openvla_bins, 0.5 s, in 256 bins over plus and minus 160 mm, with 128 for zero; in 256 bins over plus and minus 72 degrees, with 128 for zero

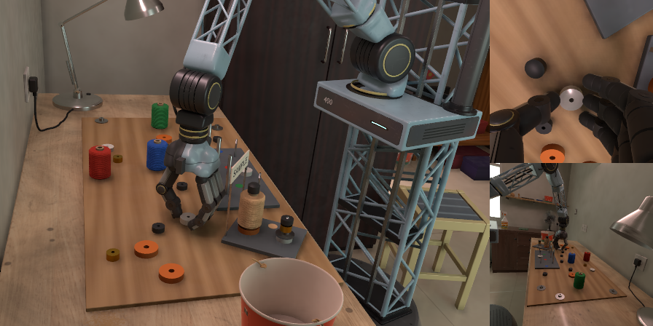R -125 109 1148, -10 91 40, 94 21 -25, 31, tips 0 -28 175, 30 23 177, 0 26 178, -30 23 177. Camera 623, 11 -91 -41

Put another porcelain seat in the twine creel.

144 56 105 128 132 129 27 128 128 128 128 128 128 128 128 128 128 128 128
